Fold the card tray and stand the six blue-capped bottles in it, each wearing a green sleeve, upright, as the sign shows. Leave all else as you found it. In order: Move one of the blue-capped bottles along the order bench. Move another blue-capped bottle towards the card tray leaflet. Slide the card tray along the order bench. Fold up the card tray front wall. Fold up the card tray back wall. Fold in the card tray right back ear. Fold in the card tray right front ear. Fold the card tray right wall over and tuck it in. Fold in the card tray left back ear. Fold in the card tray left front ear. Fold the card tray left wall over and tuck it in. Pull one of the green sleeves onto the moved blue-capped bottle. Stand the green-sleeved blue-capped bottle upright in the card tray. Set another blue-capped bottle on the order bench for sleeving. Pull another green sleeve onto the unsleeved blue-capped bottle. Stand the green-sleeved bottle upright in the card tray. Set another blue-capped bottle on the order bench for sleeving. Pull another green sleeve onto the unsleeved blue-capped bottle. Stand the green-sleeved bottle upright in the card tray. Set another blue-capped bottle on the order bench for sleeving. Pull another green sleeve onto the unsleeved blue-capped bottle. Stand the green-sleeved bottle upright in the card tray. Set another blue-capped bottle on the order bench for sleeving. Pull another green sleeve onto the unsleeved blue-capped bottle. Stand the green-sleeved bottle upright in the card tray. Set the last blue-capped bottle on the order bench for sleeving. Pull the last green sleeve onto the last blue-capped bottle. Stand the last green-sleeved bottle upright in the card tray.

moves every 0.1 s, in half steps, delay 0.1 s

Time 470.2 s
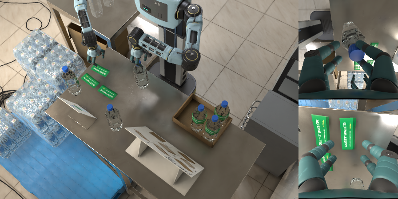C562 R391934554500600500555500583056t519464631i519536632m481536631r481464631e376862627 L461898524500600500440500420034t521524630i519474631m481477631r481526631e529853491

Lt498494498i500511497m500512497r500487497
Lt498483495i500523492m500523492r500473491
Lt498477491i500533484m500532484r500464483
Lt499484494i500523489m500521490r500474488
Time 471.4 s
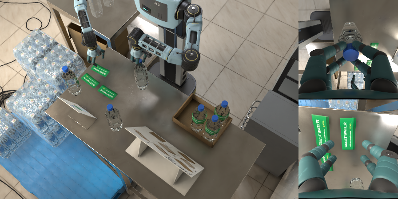C562 R391934553500600500555500583056t519464631i519536632m481536631r481464631e376862627 L461899524500600500439500420011t520516630i519488629m481490629r481511629e529853491

Lt499503501i500494502m500493502r500506502
Lt499507501i500490502m500488502r500511502
Lt499508501i500490501m500488501r500512501
Lt499506500r500511500
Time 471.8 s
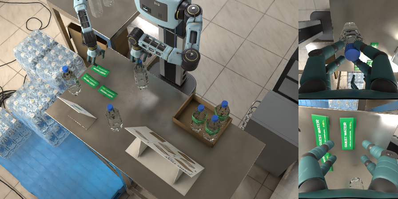C562 R391934554500600500555500583056t519464631i519536632m481536631r481464631e376862627 L461899524500600500439500420021t520519631i519482631m481484631r481515630e529853491

Lt498505500r500510500
Lr500509501
Lr500508501
Lt498500500r500507501
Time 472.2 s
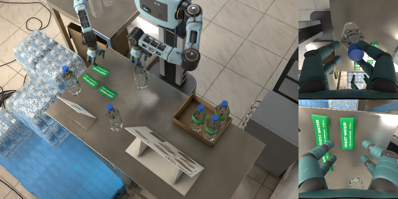C562 R391934554500600500555500583056t519464631i519536632m481536631r481464631e376862627 L461899524500600500439500420034t520526631i519476631m481476631r481523630e529853491

Lt499497500i500505499m500505499r500498500
Lt499492499i500512497m500512497r500489498
Lt499487497i500519494m500519494r500482495
Li500513496m500513496r500487496
